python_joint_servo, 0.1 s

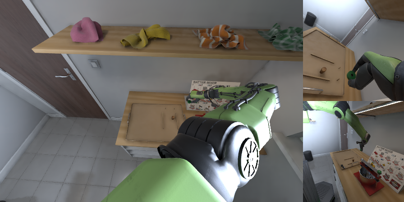R joints -47 75 59 46 52, 279 -610 221, 23 -3 -97, 87 45 19, 12, tips 15 28 124, 15 65 125, 6 45 62, -10 43 55. Torso joints 928. Base. Head -41 53. Camera 106 -49 875, 46 -40 -80, -65 -76 0
arm.servo_j([-0.816, 1.309, 1.028, 0.801, 0.899])
arm.gripper.move(0.012)
arm.move_thumb(0.015, 0.028, 0.124)
arm.move_index(0.015, 0.065, 0.125)
arm.move_middle(0.006, 0.045, 0.062)
arm.move_ring(-0.010, 0.043, 0.055)
torso.move(0.928)
base.move(0.000, 0.000, 0.000)
head.move(-0.713, 0.919)

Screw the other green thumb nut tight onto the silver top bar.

arm.servo_j([-0.907, 1.344, 0.899, 0.977, 0.887])
arm.gripper.move(0.000)
arm.move_thumb(0.016, 0.041, 0.120)
arm.move_index(0.017, 0.053, 0.121)
arm.move_middle(0.006, 0.045, 0.063)
arm.move_ring(-0.010, 0.042, 0.056)
head.move(-0.711, 0.919)
